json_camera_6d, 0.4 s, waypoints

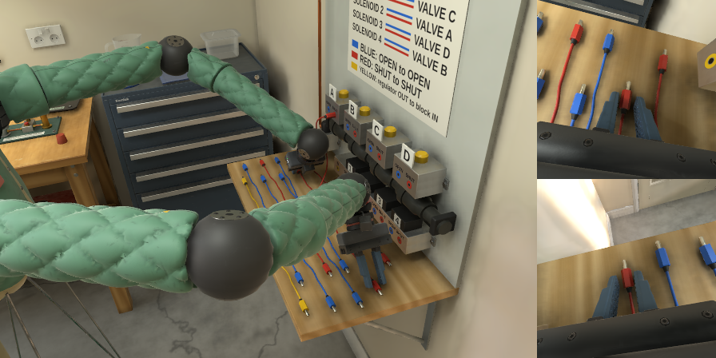R 240 229 987, 24 96 -11, -96 21 -20, 23. L 98 -32 1410, -12 31 94, 96 -21 19, 23. Base. Camera 757, -7 -84 -54
{"right": {"position": [0.240, 0.229, 0.987], "rotation": [0.166, -0.156, -0.974, -0.957, 0.212, -0.197], "gripper": 0.023}, "left": {"position": [0.098, -0.032, 1.410], "rotation": [-0.253, -0.928, 0.274, 0.960, -0.205, 0.192], "gripper": 0.023}, "base": [0.000, 0.000, 0.000]}

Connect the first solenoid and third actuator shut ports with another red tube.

{"right": {"position": [0.240, 0.230, 0.988], "rotation": [0.168, -0.155, -0.974, -0.957, 0.211, -0.198], "gripper": 0.000}, "left": {"position": [0.099, -0.032, 1.410], "rotation": [-0.253, -0.928, 0.274, 0.960, -0.205, 0.193], "gripper": 0.002}, "base": [0.000, 0.000, 0.000]}
